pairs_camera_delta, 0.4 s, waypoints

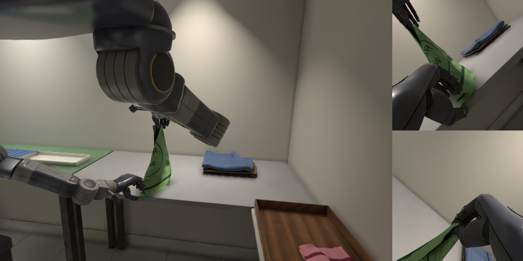R -182 -15 1057, -5 76 64, -6 -64 76, 0, tips 15 51 119, 19 58 126, 3 55 124, -12 51 122, -27 52 109. L -241 264 918, 31 68 66, -44 72 -53, 29, tips 15 -25 125, 21 -69 125, 4 -69 125, -13 -69 122, -27 -71 109. Base. Camera 1259, 2 -98 -21

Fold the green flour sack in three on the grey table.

R: position x=+0 y=+0 z=+0 thumb thumb_x=+4 thumb_y=+21 thumb_z=-12 index index_x=+1 index_y=-22 index_z=-10 middle middle_x=+1 middle_y=-8 middle_z=-4 ring ring_x=+0 ring_y=+0 ring_z=+0 little little_x=+0 little_y=+0 little_z=+0 | L: position x=+0 y=+1 z=-4 grip=+12 thumb thumb_x=+0 thumb_y=+6 thumb_z=+0 index index_x=+0 index_y=-6 index_z=+0 middle middle_x=+0 middle_y=-6 middle_z=+0 ring ring_x=+0 ring_y=-6 ring_z=+0 little little_x=+0 little_y=-6 little_z=+0 | base forward=+0 left=+0 turn_left=+0.0
